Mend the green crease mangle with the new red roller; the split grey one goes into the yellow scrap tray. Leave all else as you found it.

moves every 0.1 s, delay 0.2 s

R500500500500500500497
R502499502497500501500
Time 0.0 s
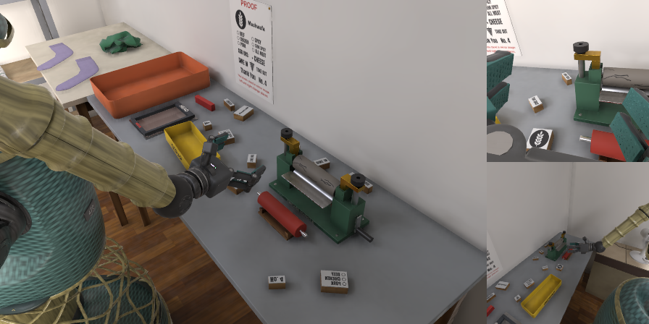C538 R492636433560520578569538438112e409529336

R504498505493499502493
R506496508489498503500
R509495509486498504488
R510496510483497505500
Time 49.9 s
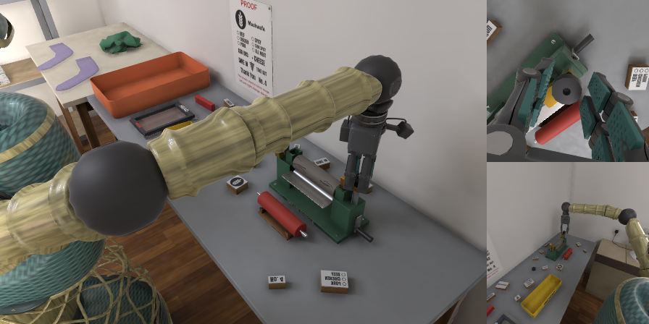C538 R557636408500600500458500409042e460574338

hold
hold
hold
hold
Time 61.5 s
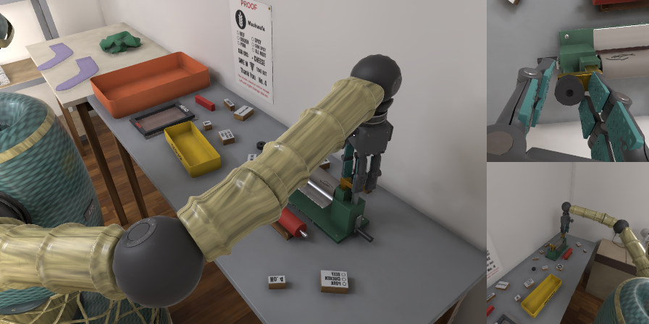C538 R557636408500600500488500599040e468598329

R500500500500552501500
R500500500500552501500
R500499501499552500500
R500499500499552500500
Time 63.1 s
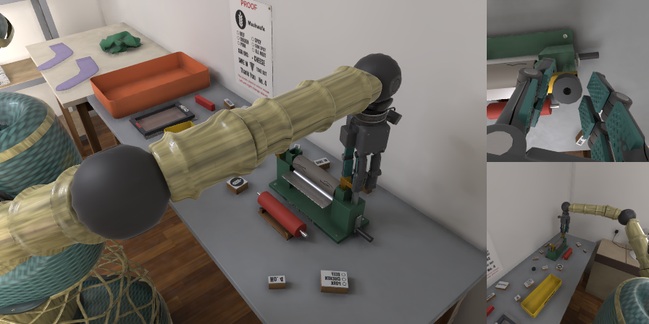C538 R557635408500600500511500401040e460575337

R500499501499552500500
R499500500499552500500
R499500501500552500500
R500499501500552501500
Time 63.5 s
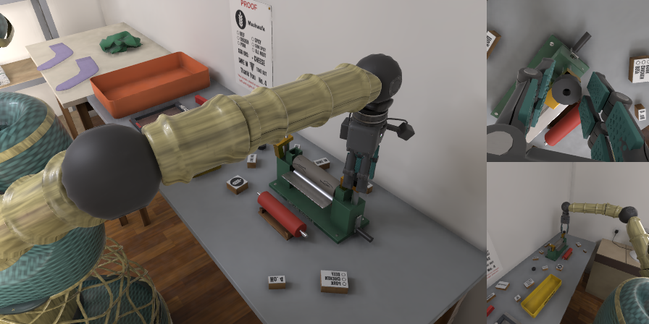C538 R557635408500600500431500427040e457568342

R500499501500552501500
R500500501499552500500
R500499500499553500500
R500499500500552501500
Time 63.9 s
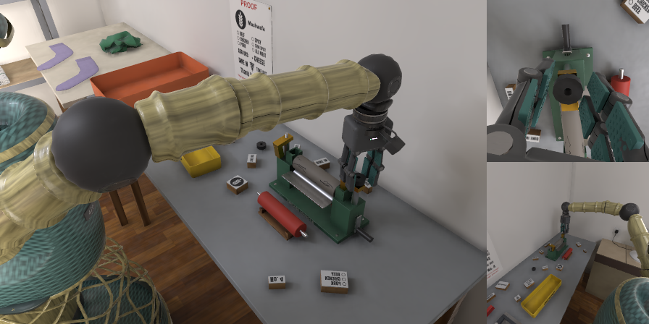C538 R557635408500600500400500498040e454561348

R500500500500546500500
R500500500500535500500
R500499500500523500500
hold
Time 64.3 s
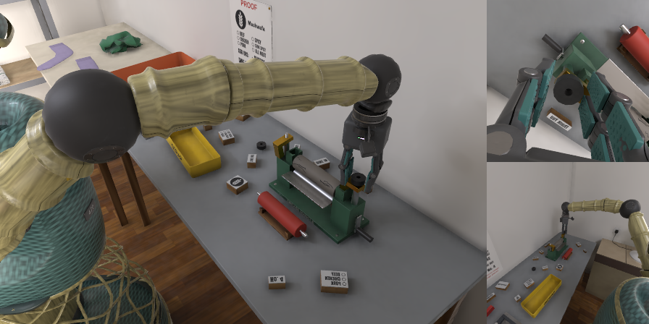C538 R557635408500600500418500557040e452557353

R500500501500502500500
hold
R499499501500500500480
hold
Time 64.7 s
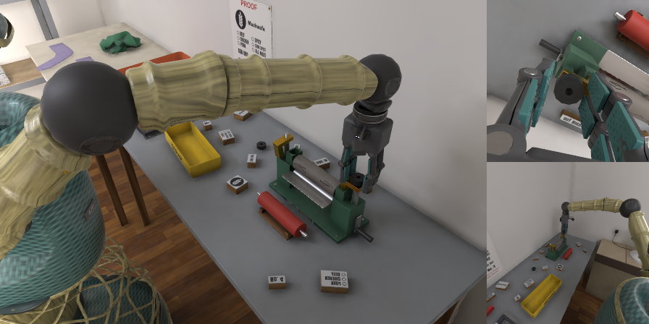C538 R557635408500600500427500568040e451555355

R500500500
hold
hold
hold
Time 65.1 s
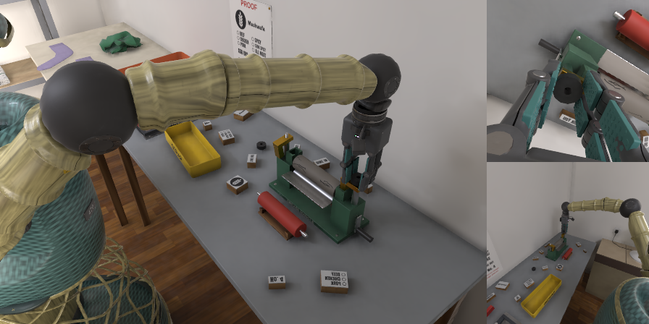C538 R557635408500600500427500568029e451555355

R500500500500489501500
R500499499500476501500
R500499499501462500500
R500499499501453500500
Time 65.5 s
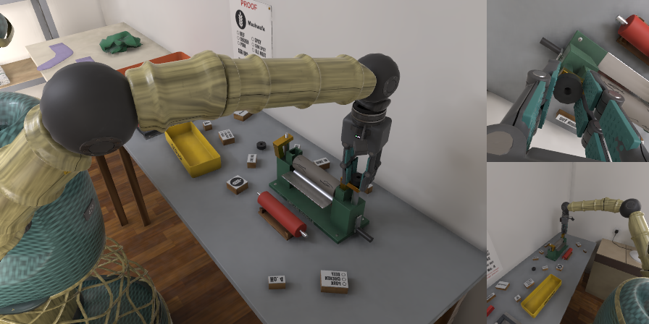C538 R557635408501600499416501555029e452556354

R500499499501449500500
R500499499500448500500e507515485
R500499499500447500500
R500499499501448500500
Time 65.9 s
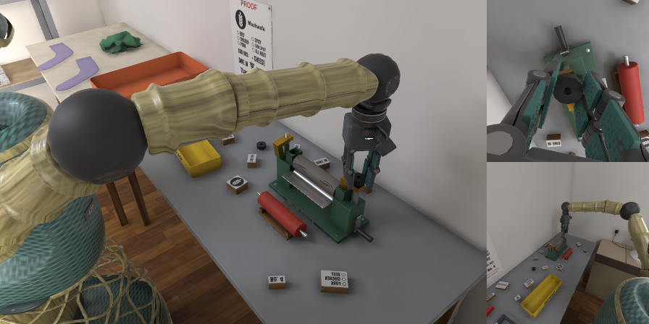C538 R557635408500600500400500492029e454561348

R500499499501448500500
R500499499500448499500
R500499499500448499500
R500499499501448499500
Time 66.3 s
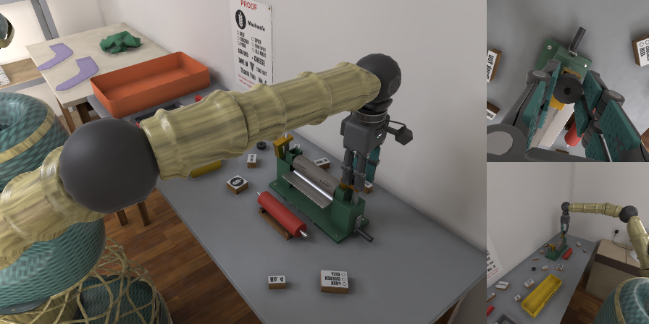C538 R557635408500600500435500424029e457568342

R500499499501448499500
R500499499501448499500
R500499499501447499500
R500499499501448500500
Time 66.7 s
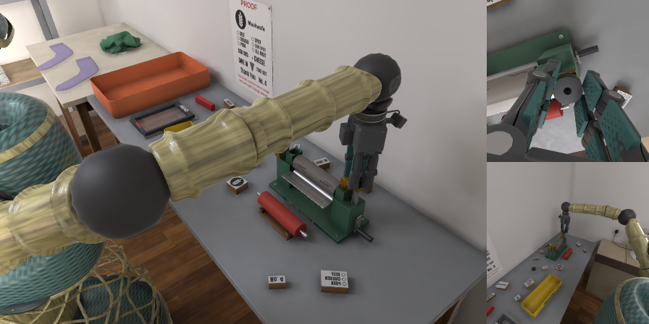C538 R557635408500600499520499402029e461576336

R500499499501448500500
R500499499501447499500e503510494
R500499499501447500500
R499499499501448500500
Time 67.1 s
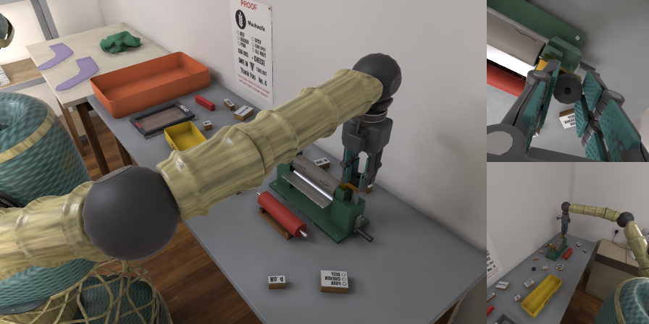C538 R557635408500600499578500437029e463581334

R499499499501448499500
R499499499500447499500
R499499499500447499490
R499499499500447499500
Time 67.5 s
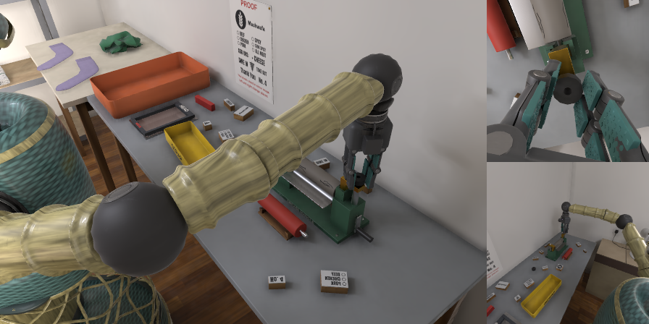C538 R557635408500600500599500511028e464586332

R499499499500448499500
R499499499501448499500
R499499498501448499500
R499500498501447499500
